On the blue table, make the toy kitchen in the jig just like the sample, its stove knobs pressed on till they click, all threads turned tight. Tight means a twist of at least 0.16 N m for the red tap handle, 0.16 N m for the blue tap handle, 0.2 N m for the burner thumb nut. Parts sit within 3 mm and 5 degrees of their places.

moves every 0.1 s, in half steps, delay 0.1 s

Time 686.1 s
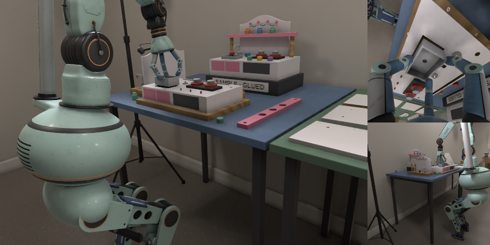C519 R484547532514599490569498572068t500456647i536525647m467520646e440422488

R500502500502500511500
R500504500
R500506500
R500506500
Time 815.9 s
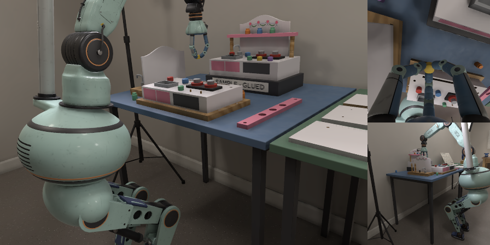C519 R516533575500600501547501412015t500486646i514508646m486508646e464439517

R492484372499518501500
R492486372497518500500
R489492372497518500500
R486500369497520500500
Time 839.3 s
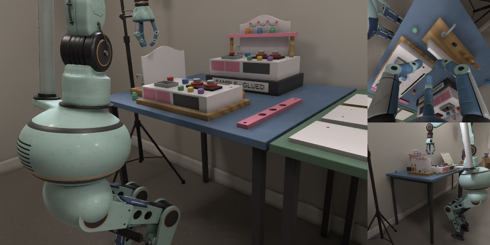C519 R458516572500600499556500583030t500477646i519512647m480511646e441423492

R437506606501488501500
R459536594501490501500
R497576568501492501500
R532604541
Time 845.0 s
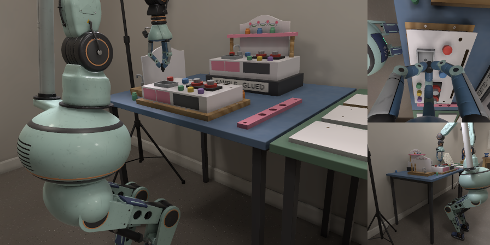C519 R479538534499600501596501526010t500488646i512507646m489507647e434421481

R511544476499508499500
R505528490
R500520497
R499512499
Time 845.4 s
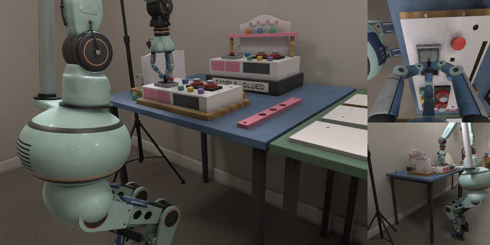C519 R481546529499600500598501521010t500488646i512507646m489507647e437422485

R500506500
R500504500
hold
R500502500
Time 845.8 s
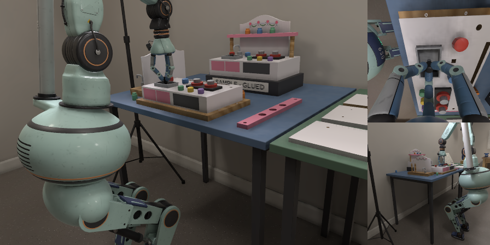C519 R481548529499600500598501521010t500488646i512507646m489507647e438422486

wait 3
R500502500
R501508499500500497500
R501510499
R500508500499500499500
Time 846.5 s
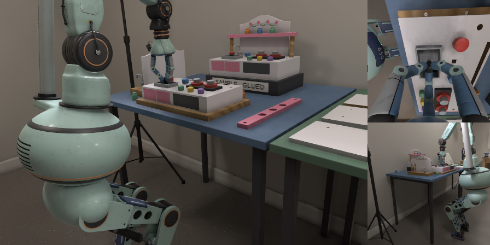C519 R481549529500600500598500521010t500488646i512507646m489507647e439422487

R500506500i483492490
R500504500
R500504500
R500504500
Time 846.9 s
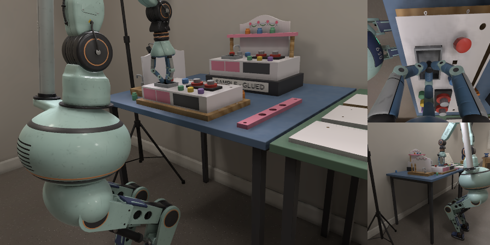C519 R481550529501600500598499521010t500488646i512507646m488507647e440422488

R500504500
R500506500
R500508500
R500506500
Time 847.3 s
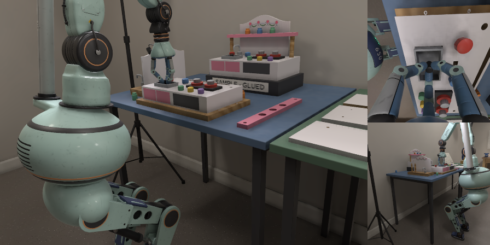C519 R481551529501600500598499521010t500488646i512507646m488507647e440423489

R500504500
hold
R500502500
hold
R500500500
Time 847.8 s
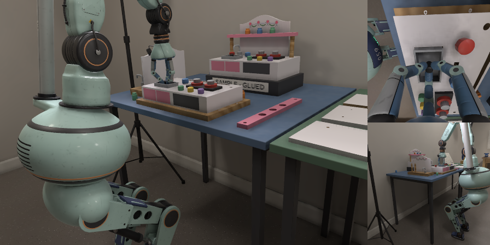C519 R481552529501600500598499521010t500488646i512507646m488507647e441423489

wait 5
Rt500510495i485494492m515492491
Rt500504498i494497497m506497497
Rt500499500i501500500m499500500
Rt500497500i502501500m498501500
Rt500496500i504502500m496502500
hold
Rt500497500i503502500
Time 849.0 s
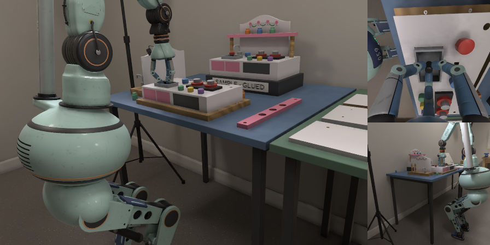C519 R481552529501600500598499521016t500485646i514507646m485508647e441423489

Ri504503501
Rt500497500
R500492500t500497501i504504502
R500480500i505504502
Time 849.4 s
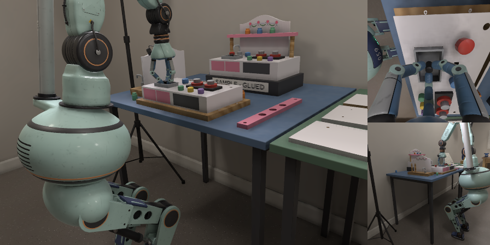C519 R481552529501600500598499521018t500484646i515508645m484509647e441423489

R500472500t500497501
R500470500t500499500i499500500
R500480500
Ri498499500
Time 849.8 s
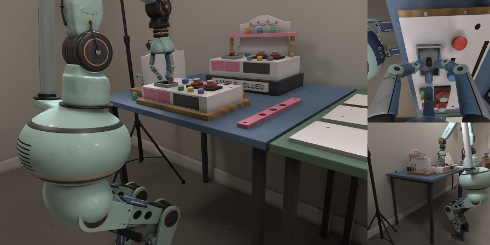C519 R481546529501600500598499521023t500481647i518511647m484509647e437422486

Ri499499500
hold
R500498500t500497500i503501500m497502500
R486488505500504500500t500495500i504502500m495503500
R465474513499508499500
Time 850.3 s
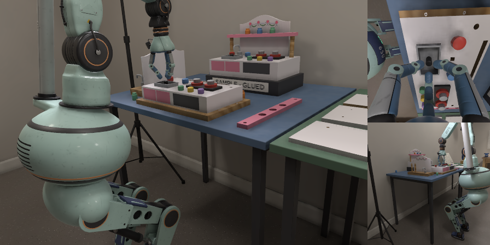C519 R481546529501600500598499521023t500480646i517510647m483510647e437422485

R441454521497512497500
R422436530497518497500
R413430544497520497500
R411434560497520497500
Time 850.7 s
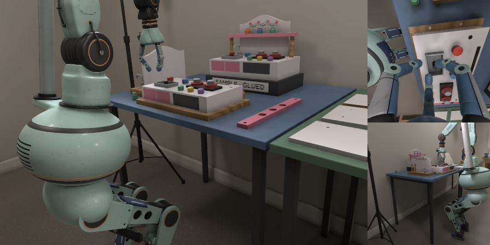C519 R469536533503600498599497512032t500476646i520512647m479512647e432421475

R417444578496520498500
R425456593497520500500
R433468607499520499500
R440478612499518499500
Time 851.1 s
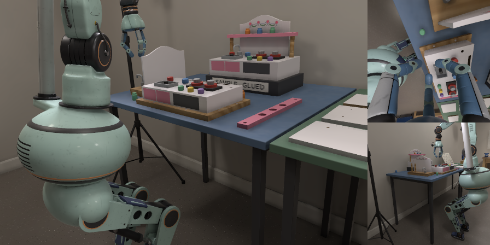C519 R452523550506600495600493497032t500476646i521512647m479512647e438421476

R443488619499518499500
R455502617499518499500
R481542595499516499500
R509584570500516497500
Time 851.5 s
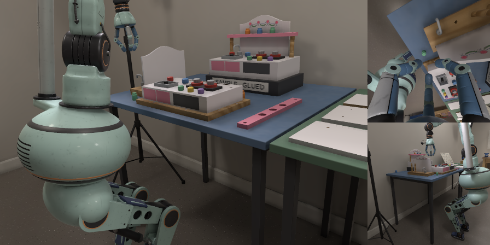C519 R440521574508599492598491483032t500476646i521512647m479512647e439425499

R529600541500512497500
R534592520501508499500
R529574508501504499500
R521554502501502499500
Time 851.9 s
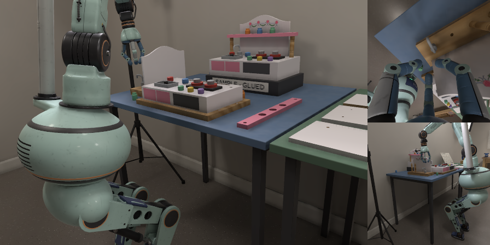C519 R444539585509599490596488474032t500476646i521512647m479512647e440431517

R510532502
R503516500
hold
R501504499
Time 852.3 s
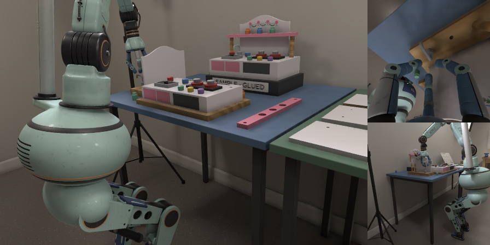C519 R447547585510599490596488473032t500476646i521512647m479512647e441434521

hold
R500502500
hold
hold
R503520503
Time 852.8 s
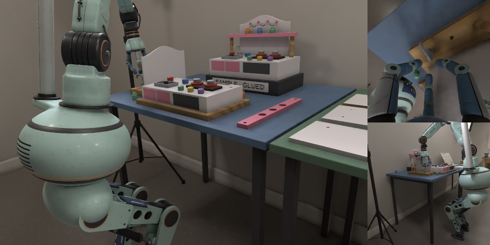C519 R447548585510599490596488473032t500476646i521512647m479512647e441434521

R506542503500502500500
R507554505
R507554505
R504546504500500500500
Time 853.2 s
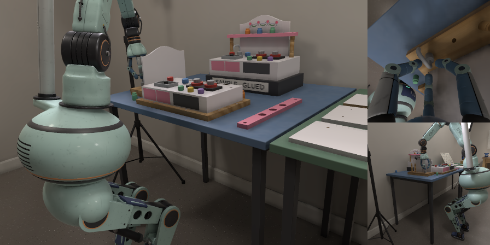C519 R448556586510599490595488473032t500476646i521512647m479512647e442437525

R503534503
R501518501
hold
hold
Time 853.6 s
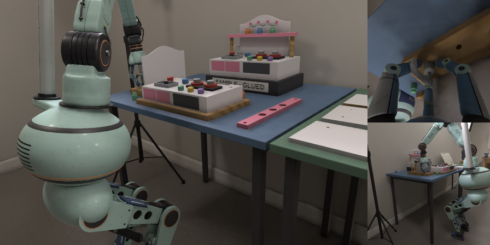C519 R449563586509599490595488472032t500476646i521512647m479512647e443440530

Rt500505500i495497500m505497500
hold
Rt500505500i495497499m505497499
Rt500505500i495497499m505497499
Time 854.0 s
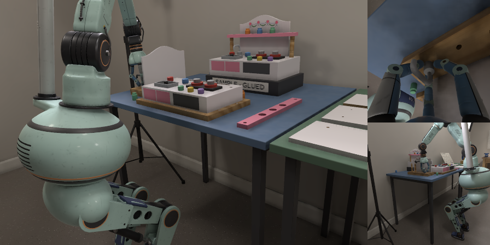C519 R449563586509599490595488473023t500480646i517510647m483510647e443440530

Rt500505500i495497500m505497500
Rt500501500i499499500m501499500
Rt500506497i491495495m509495495
Rt500512493i483490489m518490489
